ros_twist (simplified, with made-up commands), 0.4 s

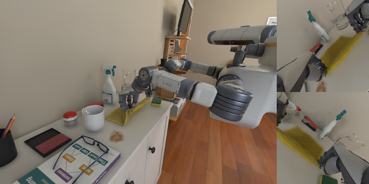R 455 147 105, 5 0 -100, 99 11 5, 0, tips 14 37 124, 21 50 126, 3 50 125, -13 47 122, -28 49 109. L 449 366 105, 4 -2 -100, -96 26 -5, 0, tips 15 -40 124, 21 -54 126, 4 -52 126, -13 -47 122, -28 -50 110. Camera 145 854 396, 45 -83 -34, -87 -49 5

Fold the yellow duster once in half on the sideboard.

right_twist: {linear: {x: 0.153, y: 0.000, z: -0.059}, angular: {x: 0.00, y: 0.00, z: 0.27}}
right_gripper: {position: 0.000}
right_thumb: {thumb_x: 0.000, thumb_y: 0.000, thumb_z: 0.000}
right_index: {index_x: 0.000, index_y: 0.000, index_z: 0.000}
right_middle: {middle_x: 0.000, middle_y: 0.000, middle_z: 0.000}
right_ring: {ring_x: 0.000, ring_y: 0.000, ring_z: 0.000}
right_little: {little_x: 0.000, little_y: 0.000, little_z: 0.000}
left_twist: {linear: {x: 0.167, y: -0.006, z: -0.062}, angular: {x: 0.00, y: -0.01, z: 0.00}}
left_gripper: {position: 0.000}
left_thumb: {thumb_x: 0.000, thumb_y: 0.000, thumb_z: 0.000}
left_index: {index_x: 0.000, index_y: 0.000, index_z: 0.000}
left_middle: {middle_x: 0.000, middle_y: 0.000, middle_z: 0.000}
left_ring: {ring_x: 0.000, ring_y: 0.000, ring_z: 0.000}
left_little: {little_x: 0.000, little_y: 0.000, little_z: 0.000}
